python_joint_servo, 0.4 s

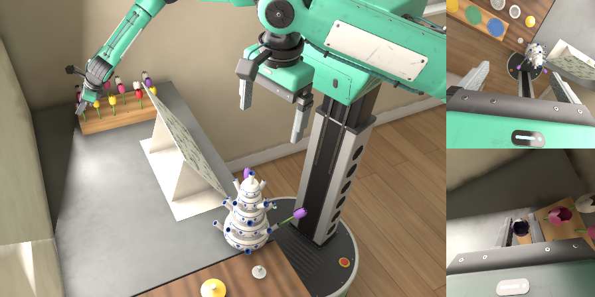R joints 50 76 -88 75 49 -31 64, 544 -731 913, 42 -35 -84, -56 -82 6, 28. L joints 116 40 -89 100 -67 103 -117, 541 178 1419, 1 -1 -100, 0 -100 1, 110. Torso joints 833. Base. Camera 980 517 1862, -50 -52 -69, -73 68 2
right.servo_j([0.871, 1.322, -1.531, 1.309, 0.861, -0.549, 1.116])
right.gripper.move(0.028)
left.servo_j([2.030, 0.698, -1.555, 1.746, -1.167, 1.798, -2.043])
left.gripper.move(0.110)
torso.move(0.833)
base.move(0.000, 0.000, 0.000)

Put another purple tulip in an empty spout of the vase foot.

right.servo_j([0.887, 1.342, -1.522, 1.338, 0.875, -0.574, 1.097])
right.gripper.move(0.026)
